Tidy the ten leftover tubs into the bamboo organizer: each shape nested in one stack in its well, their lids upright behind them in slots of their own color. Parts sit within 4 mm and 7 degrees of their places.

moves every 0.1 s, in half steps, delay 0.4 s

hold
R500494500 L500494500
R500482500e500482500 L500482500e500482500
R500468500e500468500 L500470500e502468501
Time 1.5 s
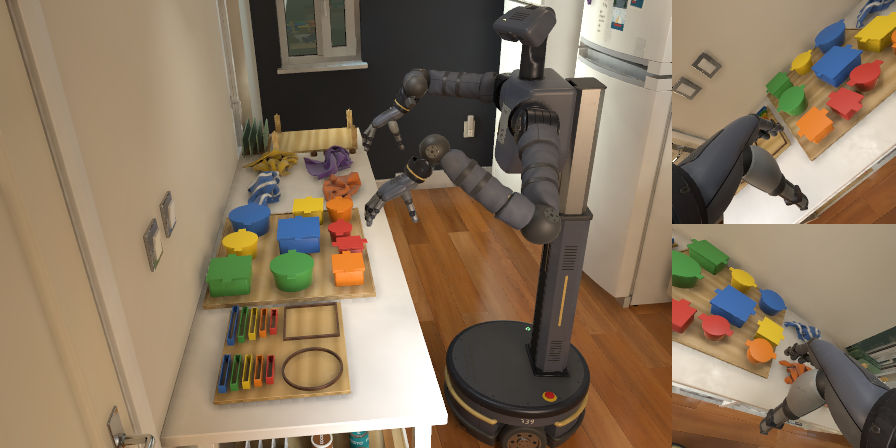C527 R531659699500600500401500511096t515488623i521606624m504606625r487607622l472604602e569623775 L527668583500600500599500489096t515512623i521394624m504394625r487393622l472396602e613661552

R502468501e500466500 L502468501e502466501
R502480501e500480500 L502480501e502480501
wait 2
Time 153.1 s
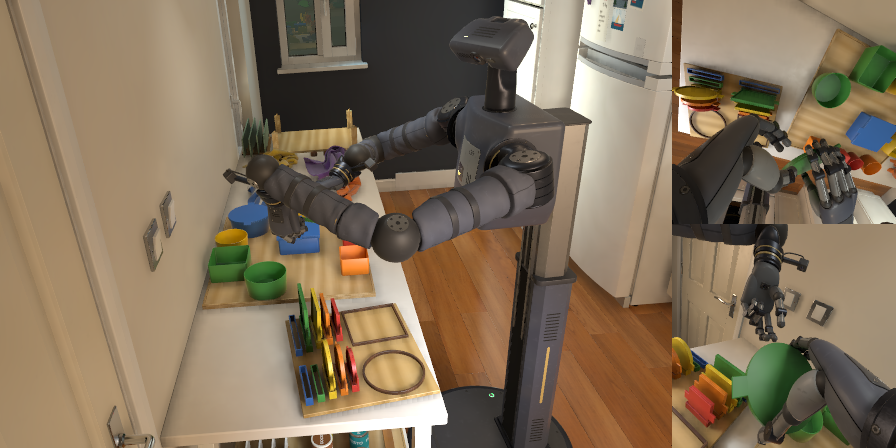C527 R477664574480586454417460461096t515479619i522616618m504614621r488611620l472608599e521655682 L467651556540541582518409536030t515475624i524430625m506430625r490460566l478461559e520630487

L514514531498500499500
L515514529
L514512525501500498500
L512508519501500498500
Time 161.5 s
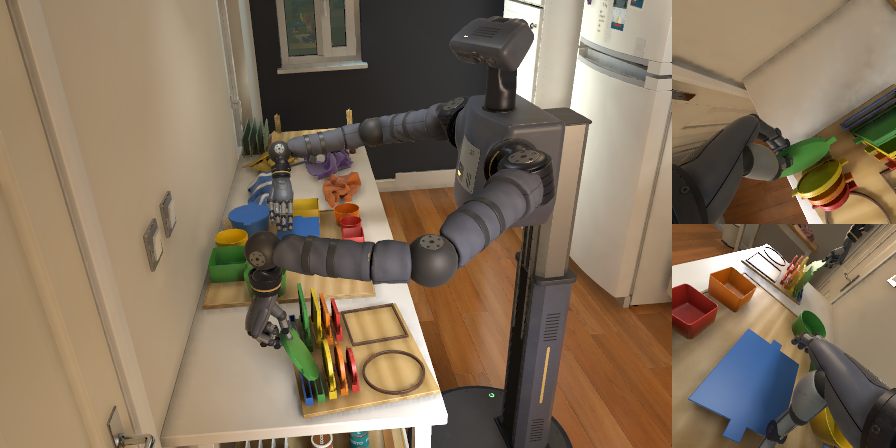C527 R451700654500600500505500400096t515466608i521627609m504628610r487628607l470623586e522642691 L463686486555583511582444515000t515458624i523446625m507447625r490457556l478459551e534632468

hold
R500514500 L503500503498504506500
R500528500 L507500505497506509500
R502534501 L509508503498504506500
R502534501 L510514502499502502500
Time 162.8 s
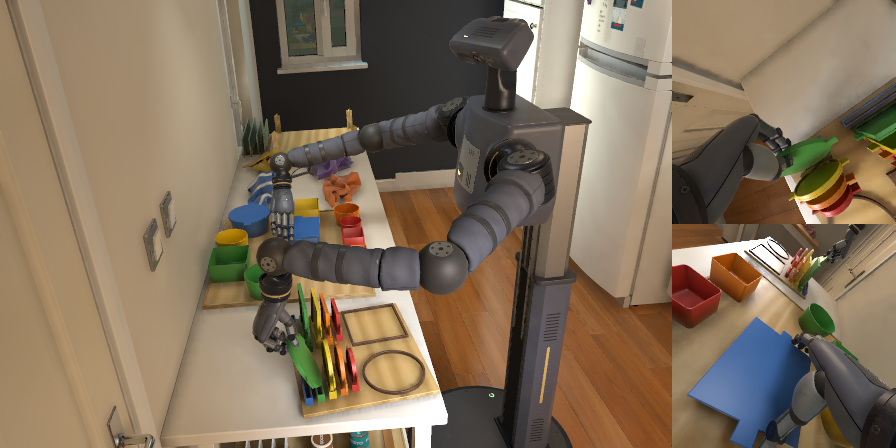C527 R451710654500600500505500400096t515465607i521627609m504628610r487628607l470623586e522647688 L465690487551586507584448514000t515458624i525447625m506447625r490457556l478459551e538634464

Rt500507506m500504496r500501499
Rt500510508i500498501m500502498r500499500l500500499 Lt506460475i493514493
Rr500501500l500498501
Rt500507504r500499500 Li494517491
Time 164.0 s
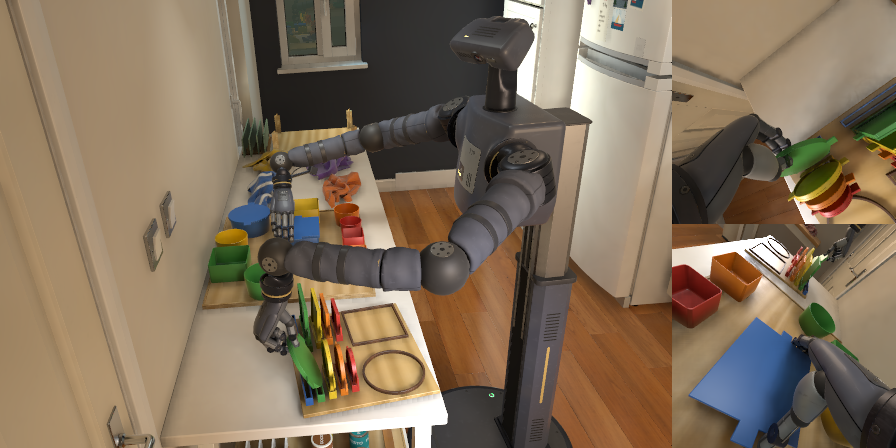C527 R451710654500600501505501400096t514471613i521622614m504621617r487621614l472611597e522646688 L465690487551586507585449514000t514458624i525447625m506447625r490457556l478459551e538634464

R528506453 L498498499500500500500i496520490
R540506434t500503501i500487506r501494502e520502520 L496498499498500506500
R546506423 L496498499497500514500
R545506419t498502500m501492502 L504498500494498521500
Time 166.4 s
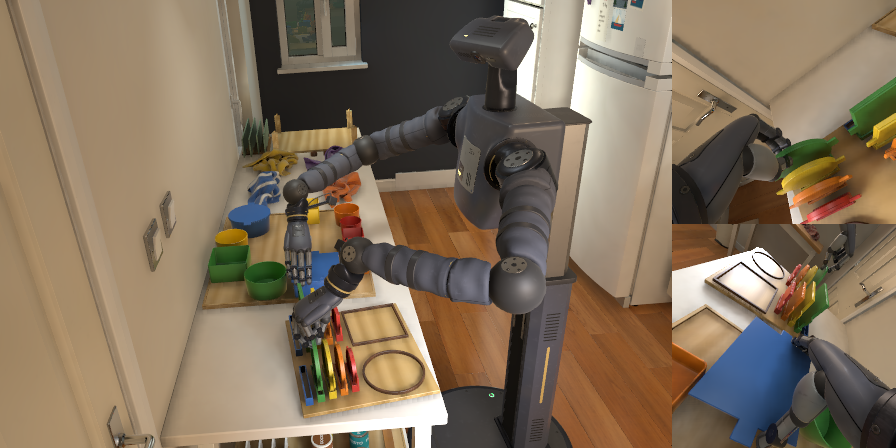C527 R467710593500600501505501400096t517473614i522622614m504620617r488621613l472611597e515652674 L477690490502600498599498517000t514458624i524447625m505447625r490457556l478459551e566634448

hold
hold
R500502500i500485506r501493503
R500500500500500500500
hold
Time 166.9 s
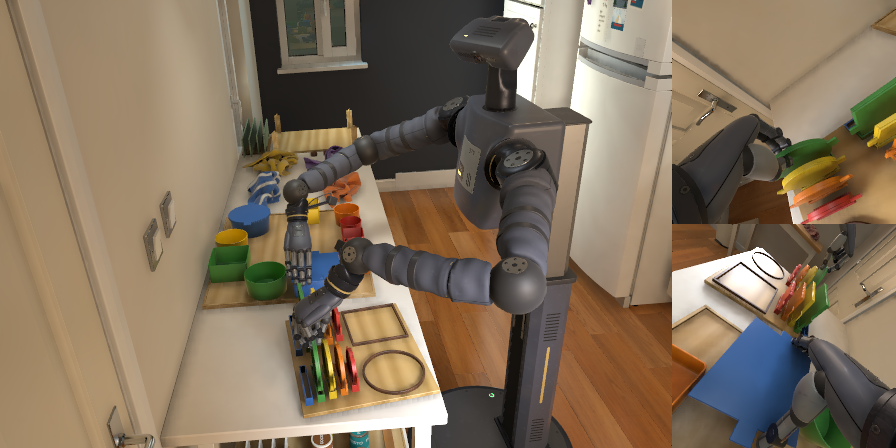C527 R467709593500600502505502400096t516472614i521621615m504620617r487620614l472611597e514652674 L477690489502600498599498517000t515458624i525447625m506447625r490457556l478459551e567634448

hold
hold
hold
R502506501496502500500t499501500i500493503m500496501r500496502 L501504503500498496500
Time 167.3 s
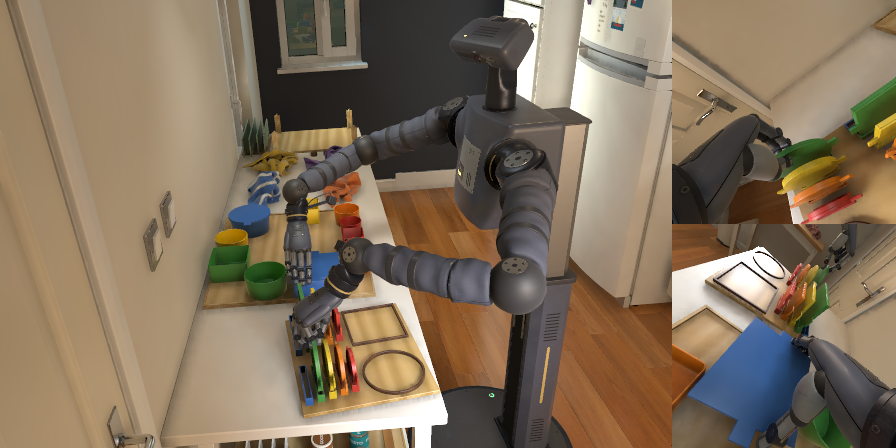C527 R467709593500600503506503400096t516473614i522620615m504619618r488619614l472611597e514652674 L477691489502600498599498517000t515458624i525447625m506447625r490457556l478459551e567634448

R502510501494502500500t501500500i500500501m500500501r500500501 L501506503499496491500
Rt500498499i500501499m500501499r500501499l500502499 L499508502499496491500
R501504498t500496498i500501499m500502498r500501498l500503498 L498508499500498494500
R501480498t500496497i500501497m500502496r500502497l500504497 L500506500500500496500
R501454498496504500500t499506503i499494503m500496501r500498501l500499501 L500504500t505469483i495514493m499516490
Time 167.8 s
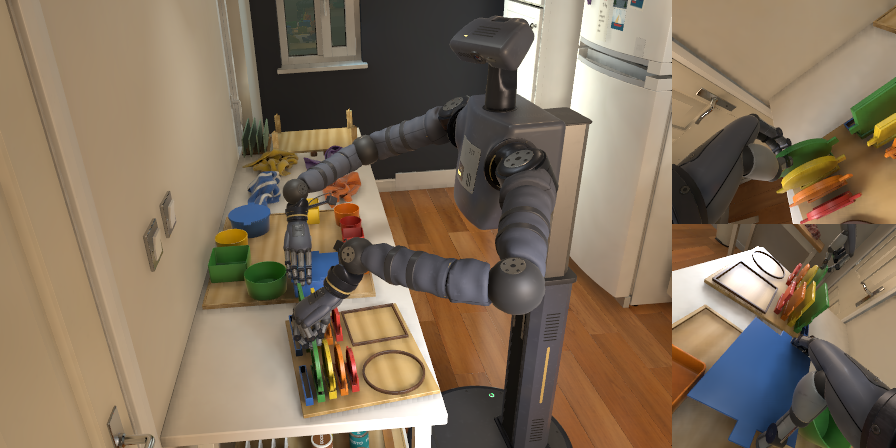C527 R467709593500600502505502400096t516473614i522621614m504620617r488620614l472611597e514652674 L477691489504600498598496518000t515458624i525447625m506447625r490457556l478459551e566634448

R500450504497514497500t500523510i499486507m500491504 Lt502489496i498505498m500506497
R500462511498526493500t501538513i499478509m500486505r500495502 L500502500t500501500i501499500m500499500
R498478512499534491500t500500501i500498502m500497503r500494504l500494504 L498502499t500502500i502498500m499498500
R496490511501536492500t499495500i500498504m500493506r500489507l500490507 L496502499t500502500i501497500m499497500
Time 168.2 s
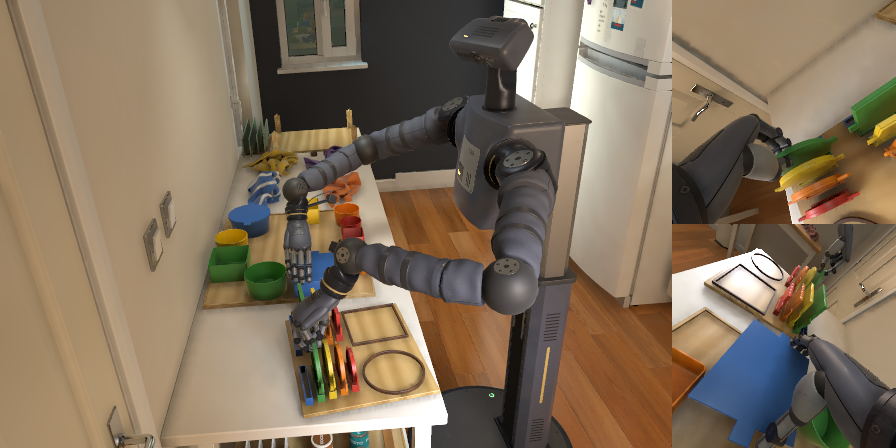C527 R467707593500600501505501400096t516468611i522623612m504623615r488623611l472614595e515652675 L477692489508600497598492519000t515458624i525447625m506447625r490457556l478459551e564635449

R498494512501538492500t499490499i500500503m500494506 Lt500503500i501496500m499496500
R498494512500538489500t499502502i500491505m500490504r500489505l501491506 Lt500505500i500494500m500494500r500502504l500500503
R500496513500536489500t500507503i500486504m500489502r500488502l501492504 L500498500i499496500m501496500r500501504l500501503
R500496513501536492500t500512502m500489500r500489501l501492504e508488518 Lr500502507l501502506
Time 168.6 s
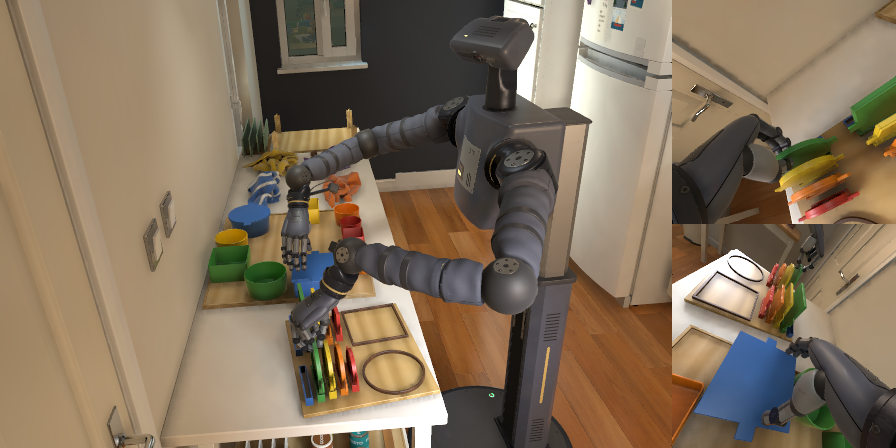C527 R467700595505600500484500401096t516490622i521610620m504613620r488617615l472609599e516648679 L477692489509600497598492519001t514461624i524445625m506445625r490457556l478459551e563635449

R499494515501538492500t500511502i500491501m500487501r500487500l500498501e506486517 L500494500t501502500l500501504
R498494512500538489500i500489500m500488500r500488500l500495502 L500490500r500500504l500500503
R498496512500536489500t500511500i500490500m500488500r500488500l500489502 L500482500r500500502l500500502
R500496513501536492500t500511500i500490500m500488500r500488500l500488502 L500474500r500500502
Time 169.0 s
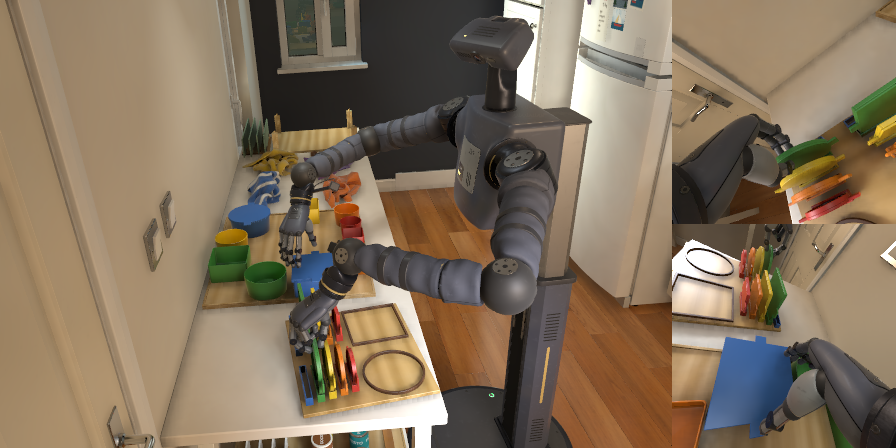C527 R467699597512599498458503409096t515488623i521600625m504601625r488602621l472598606e518647683 L477692489509600497598492519011t514466624i524439625m506440625r490459559l478459553e563635449

R499494515501538492500t500510500i500490500m500488500r500488500l500488500 L501458503
R499494515502538490500t500510500i500490500m500488500r500488500l499489500 L500448511t500505500i500495500m500494500r500500502l501500501
R500494513500536489500t500510500i500489500m500488500r500488500l500488500 L499460542502500501500t500511500i500489500m500489500
R500496513499536491500t500510500i500488500m500489500r500488500l500489500 L499478578501498503500l500500501
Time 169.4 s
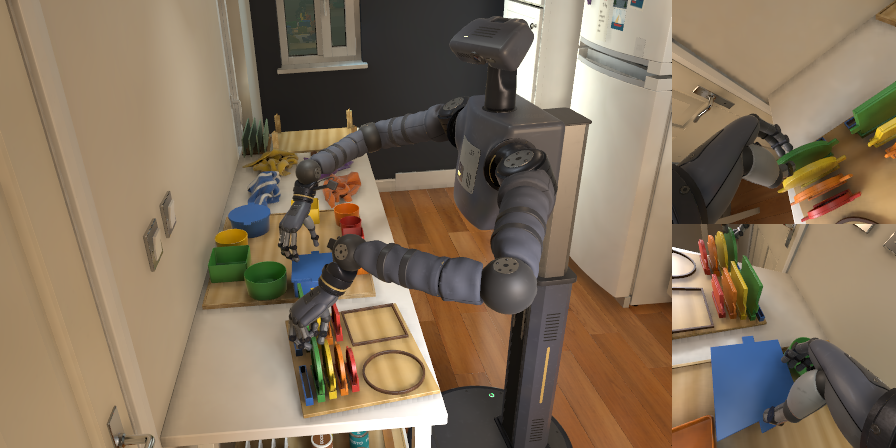C527 R466697600518598494434507425069t515502625i521588626m504586625r488587621l473587609e520645686 L477690489509600497598492519013t515467624i524439625m506440625r490459564l478460558e563635449

R499496515501536492500t500510500i500488500m500495500r500495500l500495500 L499494596e445510528
R496496516502538490500t500511500i500493500m500496500r500496500l500497500 L498500602501496503500e437512536
R499494515500538489500t501509498i500494498m500496499 L498502602
R500494513500536489500t502525492i500485495m500492497 L499502600501498503500
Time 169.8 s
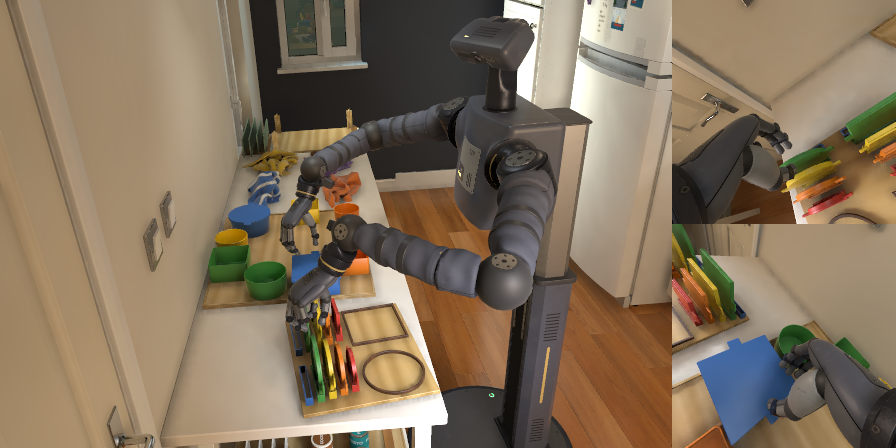C527 R466696603522597488417513446043t515515625i521575626m504571625r488572621l473573609e521645688 L477681495508600498598493520026t515474624i524432625m506432625r490459566l479460559e561633450

R500496513501536492500t500502500i500499500m499500500 L499502600500498504500
R500496513501536492500t501510497i500496499m500498499 L499502600500496504500
R501496513500536489500t499491504i500508503m500504502 L499502600e437514566
R501496515497536486500i500505501 L498506602501498503500e439510571
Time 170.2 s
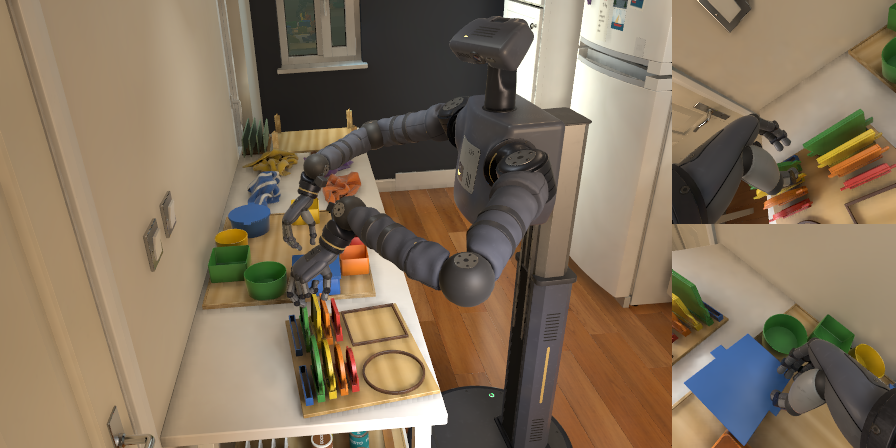C527 R466695606525595482406519471022t515527624i521564625m504564625r488566621l473568609e522644689 L476681517506600499597494522034t515478624i524428625m506429625r490459566l478461559e548636457

R501498515495534485500 L499512600501498503500
R501500515493534485500 L500520598501498503500
R501502515492532482500e502496505 L499530594500496504500
R503502516490530481500t500499500 L501538590
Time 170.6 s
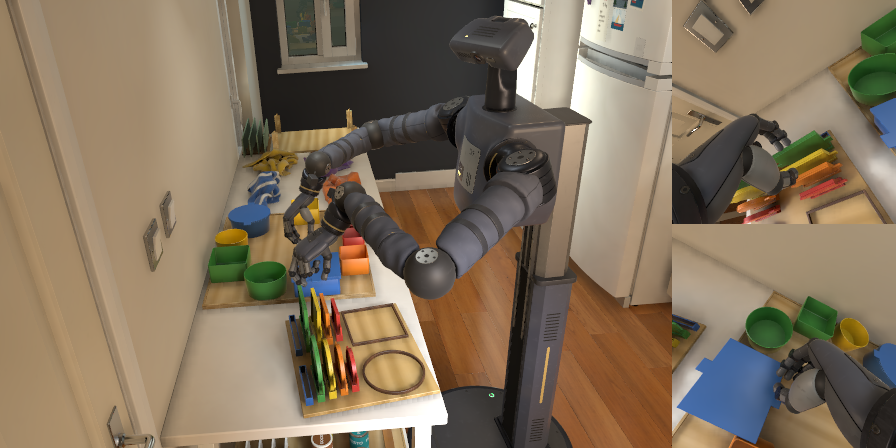C527 R466694608526593474404526498014t516534623i521562625m504563625r488566621l473568609e522644690 L476681539504600499597497524034t515478624i524428625m506429625r490459566l478461559e534640470

R502504518488530481500 L500548579501498503500
R502506518485528477500 L500554562e488524555
R503506516482526479500 L500552534
R505508515481524478500 L498540510
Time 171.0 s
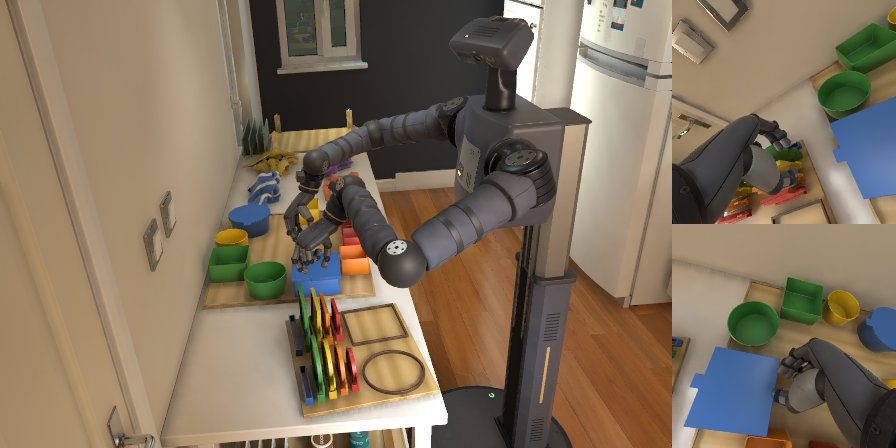C527 R466694611530588462410539520021t515529625i521565625m504565626r488566621l473568609e523644690 L475687560501600499596499526034t515478624i524428625m506429625r490459566l478461559e523645488

R505508515481522478500 L501524498
R504510517481522478500
R504510517481524478500
R506510517481524478500
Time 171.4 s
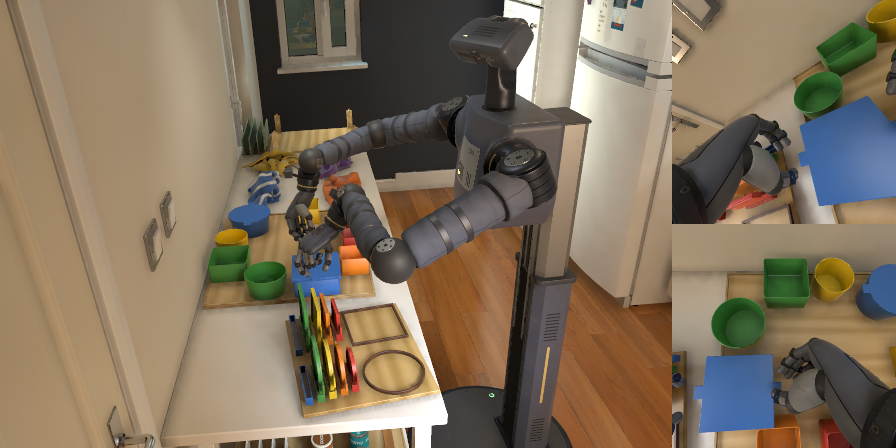C527 R467695614533577445423556531022t515528625i521565625m504565626r488566621l473568609e525645692 L475697572500600500596500527034t515478624i524428625m506429625r490459566l478461559e520650500

R504508517481524478500
R507510515479522477500
R507510515479522477500
R507510515481524478500
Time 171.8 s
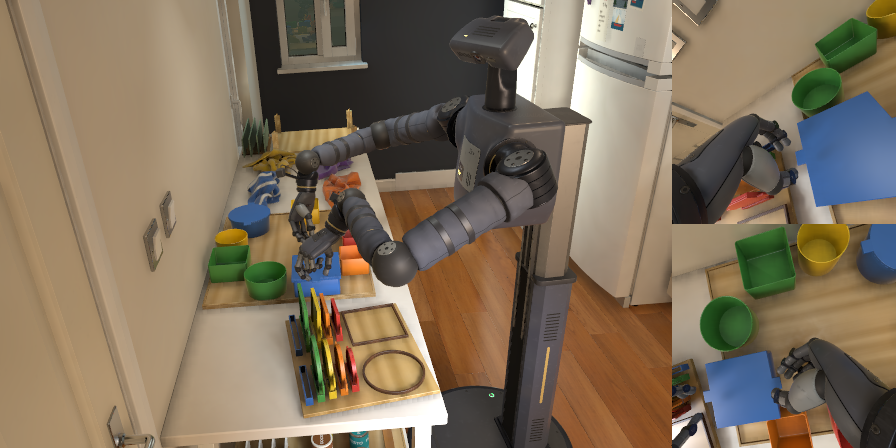C527 R468696617534562429440572534022t515528625i521565625m504565626r488566621l473568609e529647695 L475699571500600500596500527034t515478624i524428625m506429625r490459566l478461559e521652500

R505510515481524478500
R507510515481522478500
R507508515480522480500
R507510515480524480500
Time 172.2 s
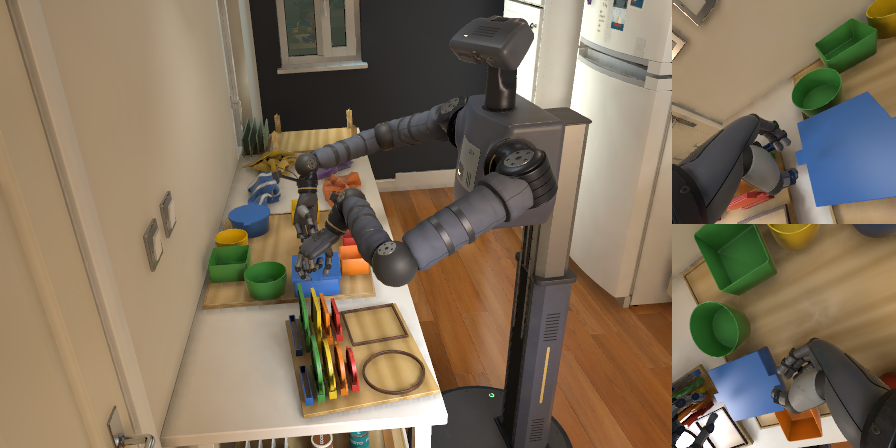C527 R469698620530544415460586530022t515528625i521565625m504565626r488566621l473568609e533648698 L475699571500600500596500527034t515478624i524428625m506429625r490459566l478461559e521652500

R508510514479524477500
R508512512481522478500
R508520501484518481500
R505528487488514487500
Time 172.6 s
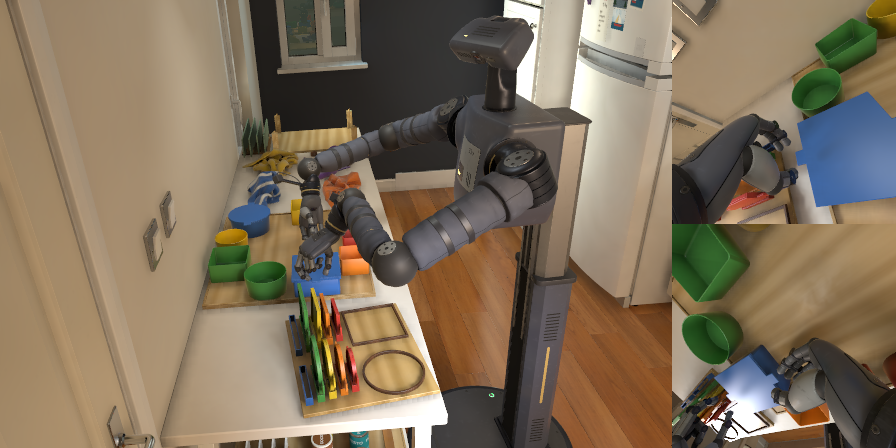C527 R470699623519526405479595522022t515528625i521565625m504565626r488566621l473568609e537650700 L475699571500600500596500527034t515478624i524428625m506429625r490459566l478461559e521652500

R503530475492508493500
R502528473
R503518482
hold
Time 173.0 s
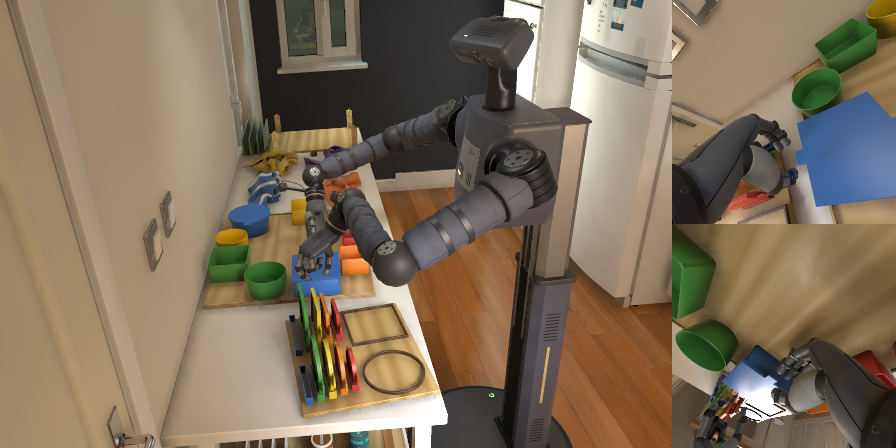C527 R471702624507511401497599510022t515528625i521565625m504565626r488566621l473568609e541653701 L475699572500600500596500527034t515478624i524428625m506429625r490459566l478461559e521652500

R501500498
hold
hold
hold
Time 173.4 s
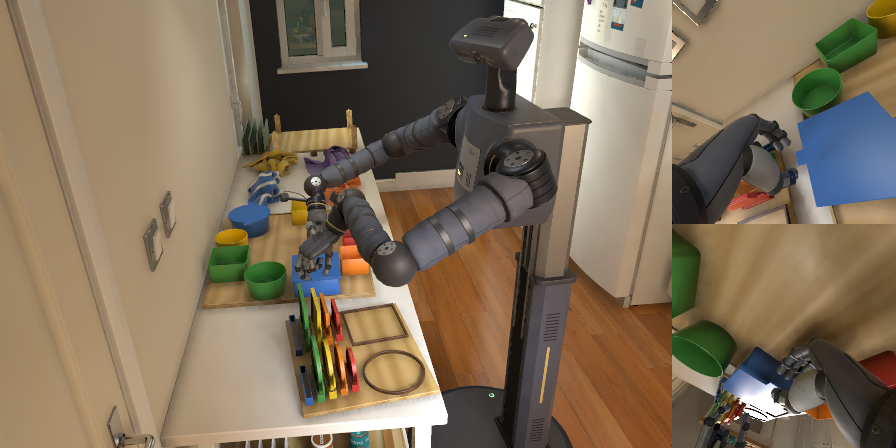C527 R472707620505508400499600508022t515528625i521565625m504565626r488566621l473568609e541657699 L475699571500600500596500527034t515478624i524428625m506429625r490459566l478461559e521652500

hold
R500500500
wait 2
R500500487e492494499 L500520504
R501500475e489496496 L501540509
R502498471e492504493 L500550506
R502498473 L499550502
R502500484 L502546501
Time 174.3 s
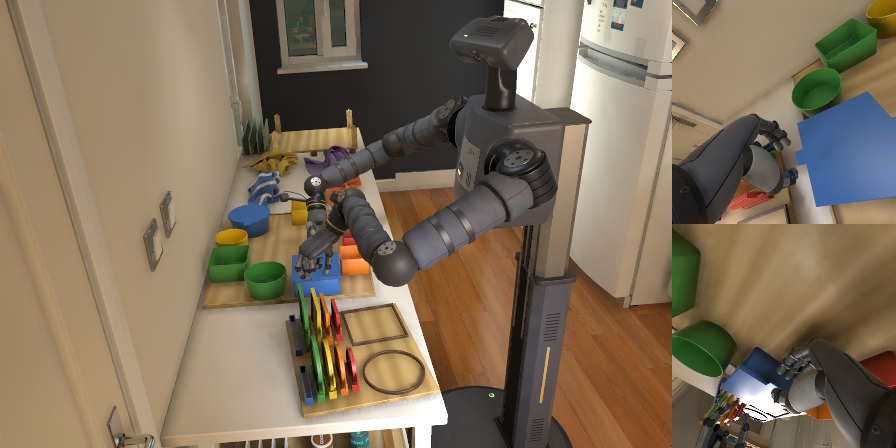C527 R472707620505508400499600508022t515528625i521565625m504565626r488566621l473568609e541657699 L475699571500600500596500527034t515478624i524428625m506429625r490459566l478461559e521652500

L502538501
L500522500
L500508500
hold
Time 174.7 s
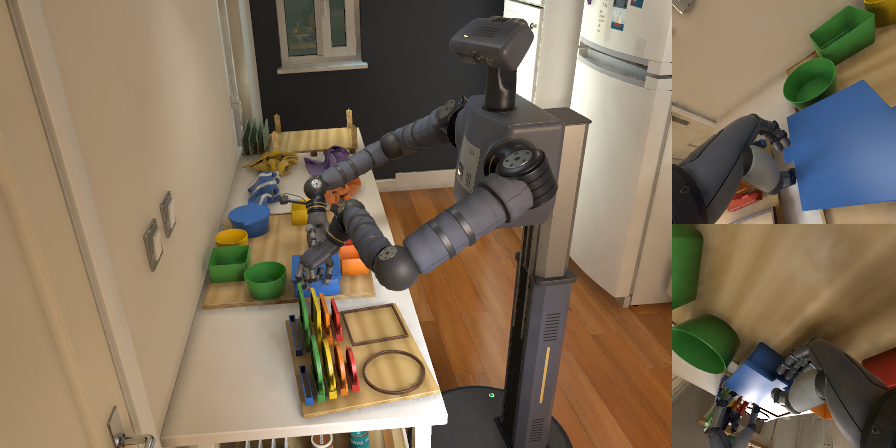C527 R472707614505508400499600508022t515528625i521565625m504565626r488566621l473568609e539657697 L475709573501600500596500527034t515478624i524428625m506429625r490459566l478461559e522656502

Rt500505500i500496500m500495500r500496500l500496500
Rt500506500r500495500l500495500 L500498500
Ri500495500m500494500l500495500
Rt500505500i500495500m500494500r500495500l500495500
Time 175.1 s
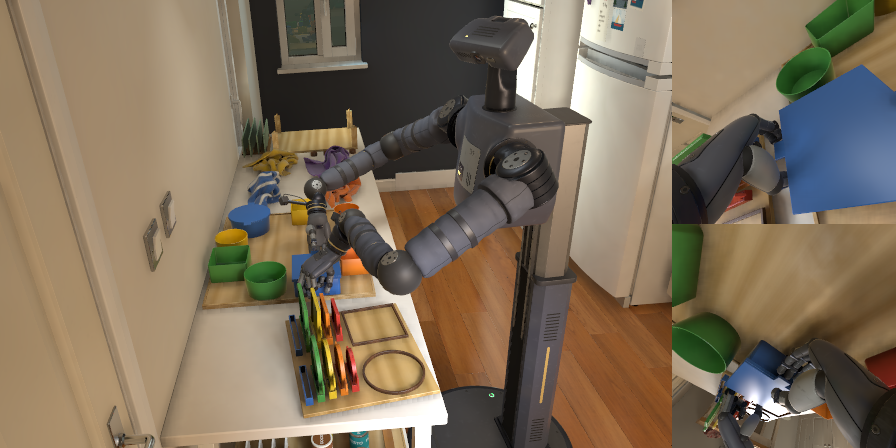C527 R472707613505508400499600508022t515528625i521565625m504565626r488566621l473568609e539657697 L475714573500600500596500527034t515478624i524428625m506429625r490459566l478461559e524659502

Rt500505500i500495500m500494500r500495500l500495500
Rt500505500i500495500m500494500r500495500l500495500
Rt500505500i500495500m500500499r500495500l500495500
Rt500500499i500495500r500495500l500495500
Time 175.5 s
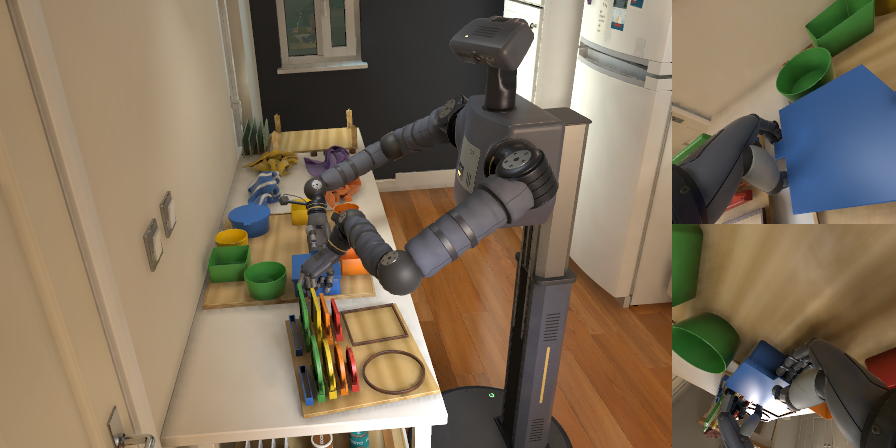C527 R472707613505508400499600508012t515533625i521561625m504560626r488562621l473563609e539657697 L475714573500600500596500527034t515478624i524428625m506429625r490459566l478461559e524659502

Rt500502499m500498499r500494500l500494500 Li500500501
Rt501510497i500496498m500494499r500495500l500495500 Lt500499501
Rt501512497i500496498 Lt500496500i500502500m500504500
Rt501512496 Li500505500
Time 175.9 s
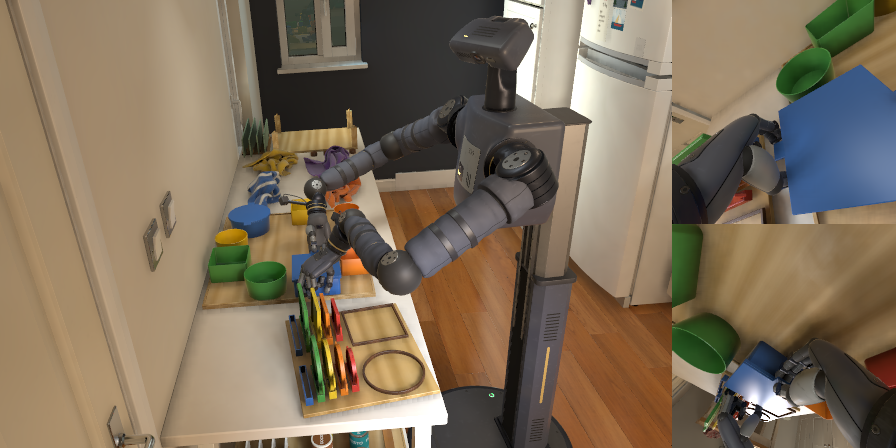C527 R472707613505508400499600508004t515537625i521556626m504556627r488556622l473558609e539657697 L475714573500600500596500527034t515478624i524428625m506429625r490459566l478461559e524659502

Rt501512496i499495498m500495498 Lt501495500i500505500m500505500
Rt501513495i499494497m500494497r500499500 Lt501496500i500505500m500505500
Rt501514495i499493497 Li500505500m500505500
Lt501496500i500505500m500505500
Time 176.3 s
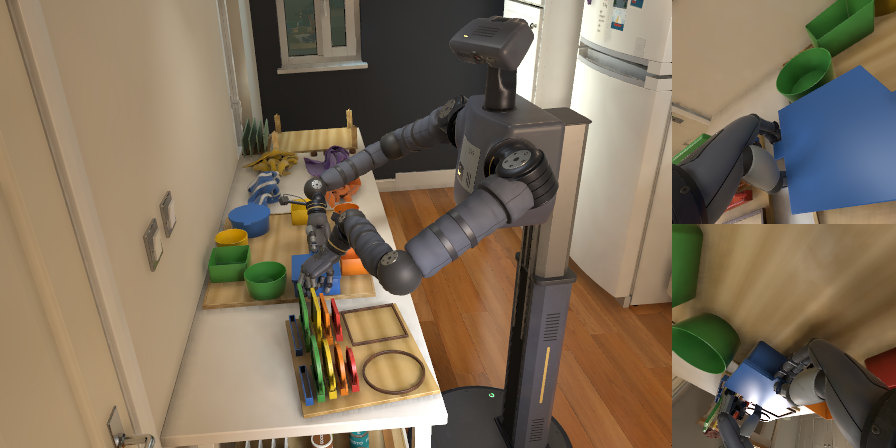C527 R472707614505508400499600508001t515539625i521554625m504556626r488550622l473551609e539657697 L475714573500600500596500527033t514477624i524429626m506429625r490459566l478461559e524659502

Rt502516494i500492497m501493497 Lt501496500i500505500m500505500
Lt501496500i500505500m500505500
Rt502518493m501492496 Lt501496500i500505500m500505500
Rt502519492i499491496 Lt501496500i500505500m500505500
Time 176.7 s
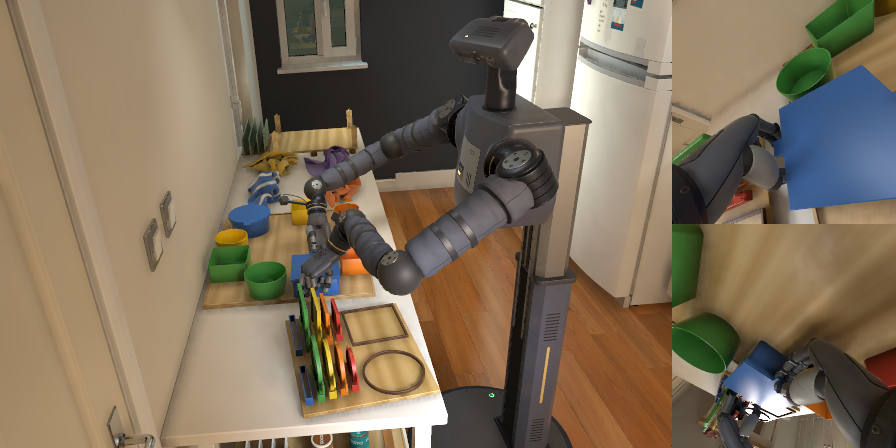C527 R472707613505509401499600509000t515540624i521554625m504556626r488549622l473551609e539657697 L475714573500600500596500527022t514472624i524435625m506436625r490459566l478461559e524659502

Lt501496500i500506500m500505500
Rt502521492i499489496m500491496 Lt500496500i500506500m500505500
Lt500496500i500503500m500505500
Rt503522490i499488495m500490495 Lt500495500i500500499
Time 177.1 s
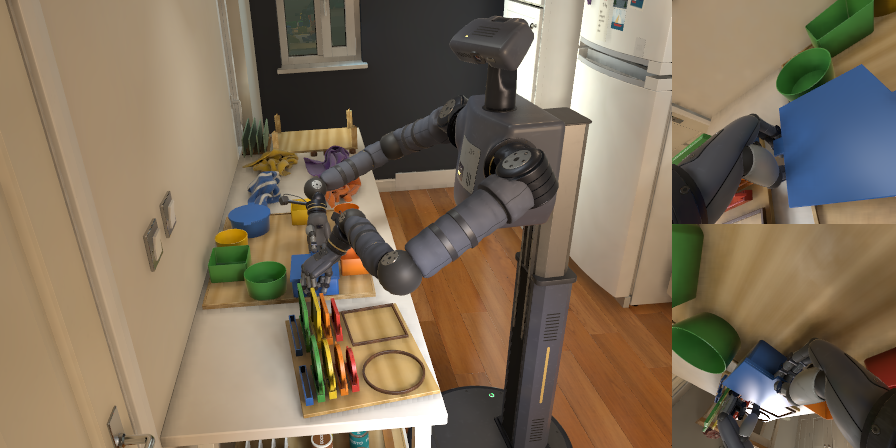C527 R472707614505509401499600509000t515540624i521554625m504556626r488549622l473551609e539657697 L475714573500600500596500527012t514468624i524441626m506442625r490459566l478461559e524659502

Rt503524490m501489495 Lt500495500
Lt501495500
Rt503525488i499487494 Lt501499499i499500500
Rt503526488i499486494m500488494 Lt502483493i498509497m499508495r500500498l501500499
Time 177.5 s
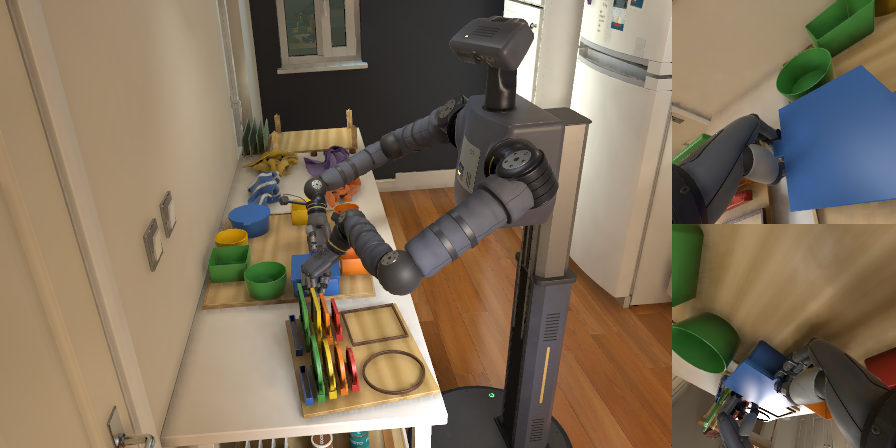C527 R472707613505509401499600509000t515540624i521554625m504556626r488549622l473551609e539657697 L475714573500600500596500527002t515464624i524447626m506448625r490459566l478461559e524659502

Rt503527487 Lt505468483i496517493m498516490r500500497l501500497
Rt503528486i498485493 Lt505465480i496518492m498519489
Rt504529486m502487494 Lt503474486i496513494m499514492r500500497
Rt505530485i499484493m502486493 Lt502484493i497510496m499509496r500500497l501500498
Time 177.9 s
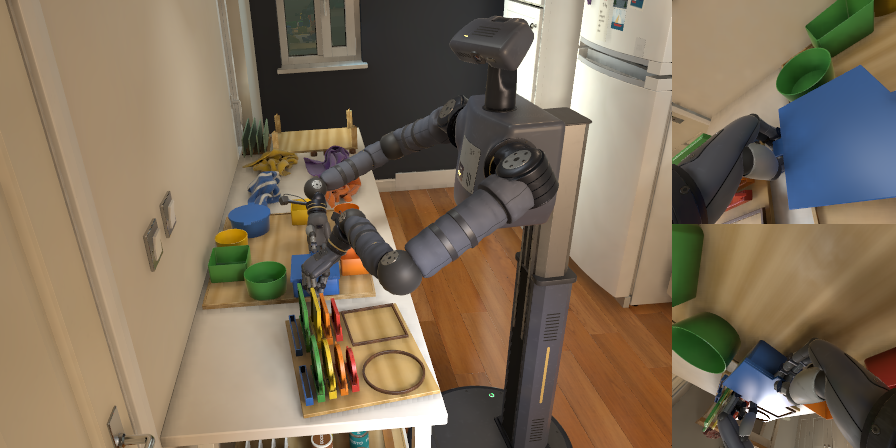C527 R472707613505509401499600509000t515541624i521554625m504556626r488549622l473551609e539657697 L475714573500600500596500527000t515460624i524446625m506449626r490459566l478461559e524659502

Lt502486494i498510496m499507496l501499498
R500502496t505532484i500483492 Lt502485493i500511495r500500497l500500498
R499502491t504533483 Lt502484492i498511495m500508495l500500498
R500504489t504534481i496482491m501486492 Lt502483492i498511495m501508495r500500497l500500498
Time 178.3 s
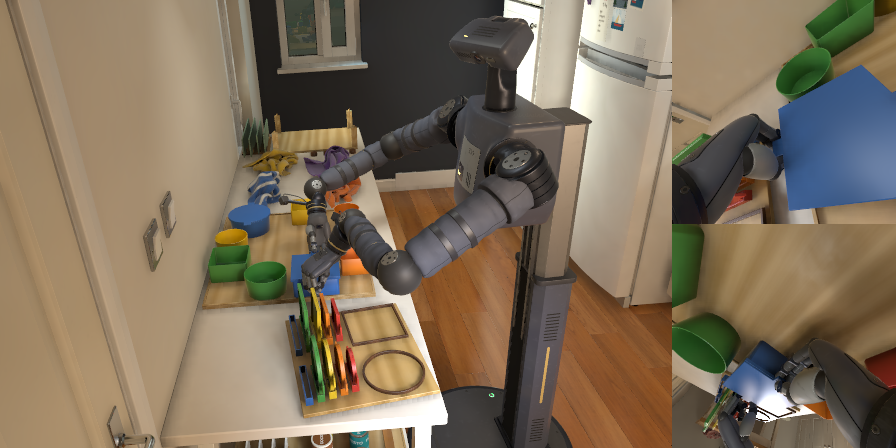C527 R472707613505509401499600509000t515541624i519554625m503556626r488549622l473551609e539657697 L475714573500600500596500527000t515454622i523448625m506453624r490459563l479460556e524659502

R501504485 Ll500499498
R501504485t505536480 Lt502481490i497513494m499509494r500499498l500499498
Rt505537479i497482491m501485492 Lt501477488i496515493m498511493
Lt502473485i495516492m498512492r499499499l500499499
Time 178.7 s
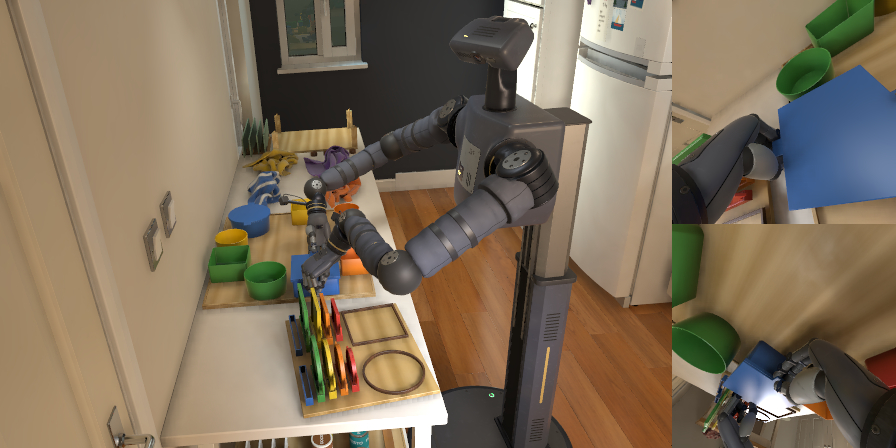C527 R472707613505509401499600509000t516540624i524553625m504555626r488549622l473551609e539657697 L475714573500600500596500527000t515454622i524449625m504454624r490460560l479460554e524659502

Rt505539477i497481490 Lt503470482i493517491m498514490r499499499
L500496504t504470480i492517490m499511492
Rt505540476i496480489m499484492 L498492499t505475484i496520489m499507496r500499499
Rt505541475i497479489 L498490499t506476486m499506497r500499499
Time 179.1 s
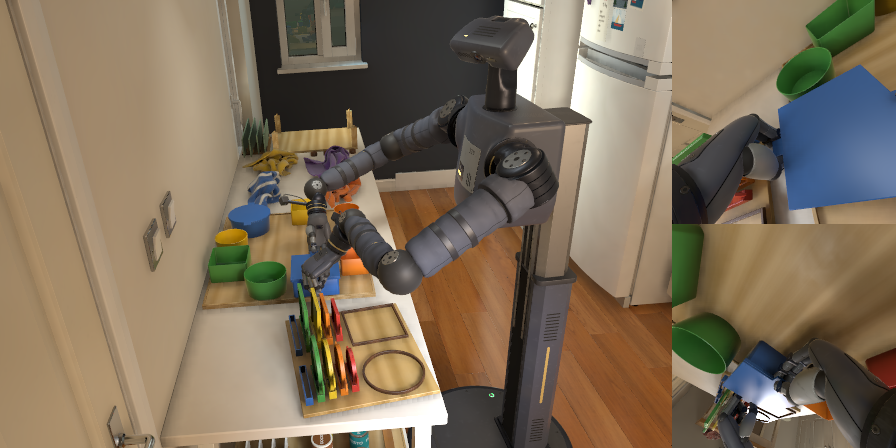C527 R472707613505509401499600509000t516540624i522553625m504555625r488549622l473551609e538657697 L475714572500600500596500527000t517453622i526450624m506455623r490459557l479459552e524659502

L498490499t506473483i495520489m499507495
L498490499m499507495r500499499
Rt506541475m495483490 L498492499i495520489
L498494499
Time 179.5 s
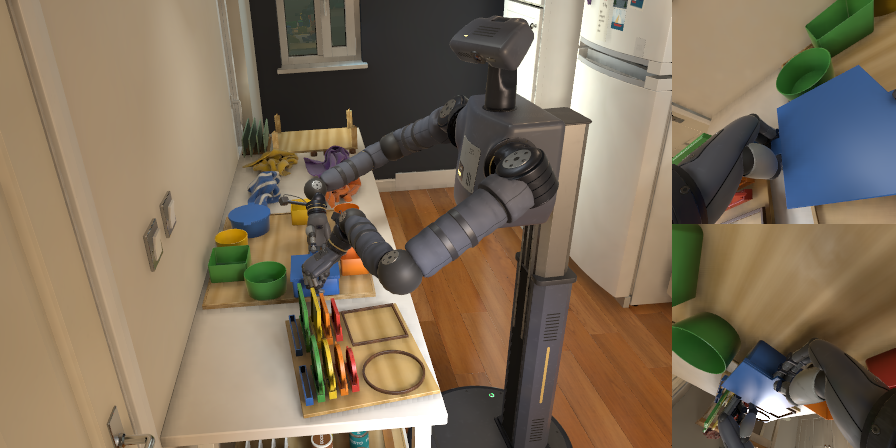C527 R472707613505509401499600509000t516540624i522553625m507555625r488549622l473551609e538657697 L475714573500600500596500527000t514449620i523450624m505462618r490458557l478458551e524659502

L499492497500500500500
L499492497e496490500
L499494497
L499494497
